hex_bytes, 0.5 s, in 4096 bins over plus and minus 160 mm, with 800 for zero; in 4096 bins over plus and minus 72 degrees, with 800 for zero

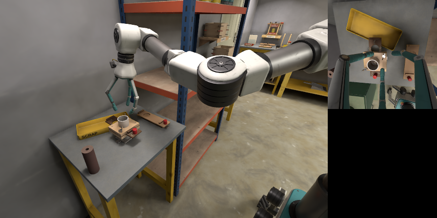R -172 350 594, -14 99 -2, 92 14 38, 65, tips 0 -37 200, 34 20 200, -34 20 200. Base. Camera 476, 0 51 86, 100 0 0

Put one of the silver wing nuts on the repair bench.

7F980281F76E7D776FD4E8008A780176A7AD8018957AE801800800800
